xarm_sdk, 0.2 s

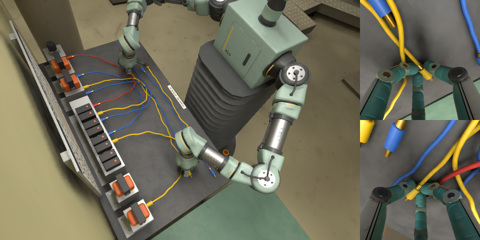R 423 -365 17, -2 -24 -97, 97 23 -7, 8, tips 0 -18 149, 7 6 148, -7 7 147. L 442 245 18, -4 23 -97, -99 11 7, 9, tips 0 16 149, 8 -7 147, -7 -9 147. Base. Camera 732 379 962, -36 -33 -87, -83 53 15
right.set_servo_cartesian([423.4, -364.8, 17.4, -175.9, 13.0, 104.1])
right.set_gripper_position(49)
right.move_thumb(0.0, -17.6, 149.4)
right.move_index(7.0, 5.6, 147.6)
right.move_middle(-7.3, 6.5, 147.1)
left.set_servo_cartesian([442.2, 244.8, 17.5, 175.7, 13.0, -97.4])
left.set_gripper_position(54)
left.move_thumb(0.0, 16.1, 148.8)
left.move_index(8.1, -6.7, 146.8)
left.move_middle(-6.7, -8.7, 147.3)
base.move(0.0, 0.0, 0.0)

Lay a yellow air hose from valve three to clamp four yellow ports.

right.set_servo_cartesian([423.0, -364.5, 25.9, -175.9, 15.0, 104.1])
right.set_gripper_position(0)
right.move_thumb(0.0, -5.7, 144.2)
right.move_index(6.1, -1.0, 146.1)
right.move_middle(-4.5, -1.3, 144.3)
left.set_servo_cartesian([441.9, 243.9, 27.2, 175.9, 15.1, -97.4])
left.set_gripper_position(0)
left.move_thumb(0.0, 4.7, 143.8)
left.move_index(6.1, 1.2, 144.1)
left.move_middle(-6.9, -4.9, 146.6)
